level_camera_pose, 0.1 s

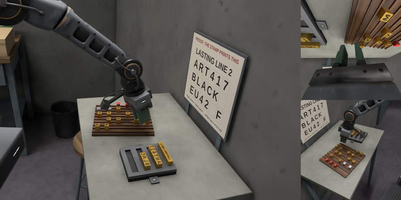R 6 437 734, 27 95 13, -52 3 85, 23. Camera 1369, 4 45 89, 100 -8 0
R501609433527595513448503585023

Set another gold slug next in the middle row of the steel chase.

R501609438532594510464502593023
